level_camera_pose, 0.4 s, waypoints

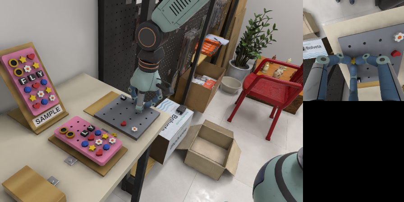R 33 447 549, 0 100 0, -95 0 -30, 12, tips 0 -15 133, 11 7 133, -13 7 132. Base. Camera 464, 9 60 79, 99 -15 0
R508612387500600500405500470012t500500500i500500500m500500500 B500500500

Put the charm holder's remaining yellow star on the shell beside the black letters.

R507607386500600500405500470000t500507496i493495494m508495495
